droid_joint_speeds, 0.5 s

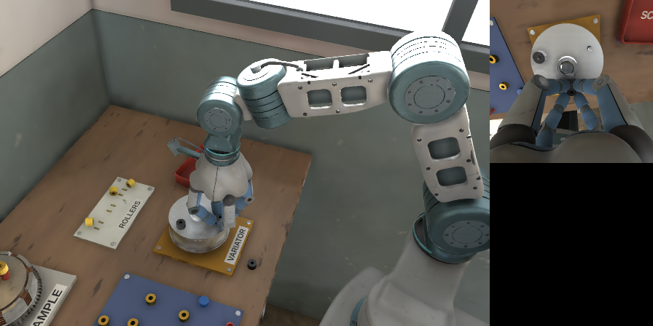R joints 93 -113 22 95 0 63 151, 430 -25 87, 0 0 -100, -66 -76 0, 17, tips 0 -17 158, 17 0 158, 0 19 158, -17 0 158. Torso joints 486. Camera 130 449 764, 34 -64 -69, -86 -52 5

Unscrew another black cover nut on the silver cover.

[-0.06, 0.04, -0.03, 0.05, 0.01, -0.02, -0.54, 1.00, 0.000, 0.038, -0.025, -0.061, 0.000, -0.046, 0.000, -0.070, -0.047, 0.057, 0.000, -0.043, 0.000]
